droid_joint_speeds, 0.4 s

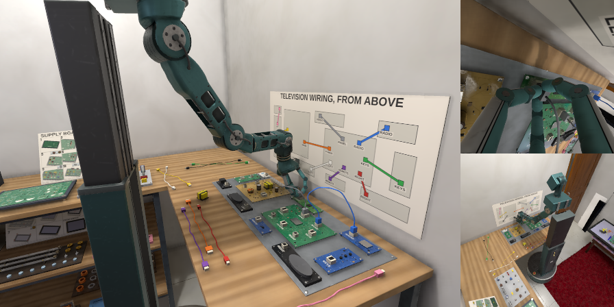R joints -22 27 60 10 -71 101, 559 147 835, 26 -44 -86, 1 -89 46, 8, tips 0 -1 148, 14 8 151, -16 9 151. Torso joints 771. Base. Camera 97 -704 1294, 19 94 -28, 98 -22 -5

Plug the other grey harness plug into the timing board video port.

[-0.01, -0.08, 0.21, -0.03, -0.12, 0.04, 0.99, 0.000, 0.011, -0.008, 0.087, 0.045, 0.071, -0.088, 0.045, 0.071, 0.000, 0.000, 0.000, 0.000]
